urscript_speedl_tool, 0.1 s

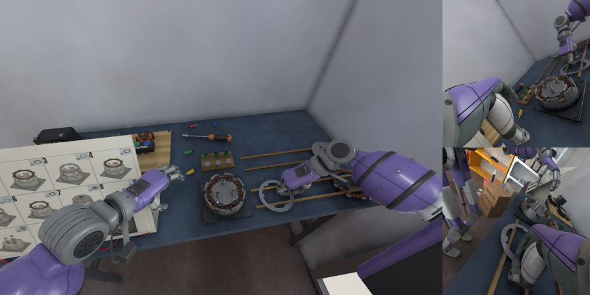R 238 535 269, 4 100 0, -100 4 -8, 3, tips 18 33 106, 18 59 107, 6 43 67, -10 41 60. L -140 426 222, 18 92 34, -44 39 -81, 70, tips 15 -4 125, 21 -89 125, 4 -89 125, -12 -90 122. Base. Camera 539, 0 74 68, 100 0 0

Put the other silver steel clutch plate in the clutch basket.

speedl(in_tool([0.002, 0.000, -0.036, 0.00, 0.00, 0.00]), a=5) # right
rq_move(255) # right
set_thumb([0.000, 0.021, -0.001]) # right
set_index([0.010, -0.007, -0.002]) # right
set_middle([0.000, 0.000, 0.000]) # right
set_ring([0.000, 0.000, 0.000]) # right
speedl(in_tool([0.000, 0.000, 0.000, 0.00, 0.00, 0.00]), a=5) # left
rq_move(69) # left
set_thumb([0.000, 0.000, 0.000]) # left
set_index([0.000, 0.000, 0.000]) # left
set_middle([0.000, 0.000, 0.000]) # left
set_ring([0.000, 0.000, 0.000]) # left
set_base([0.000, 0.000, 0.00])
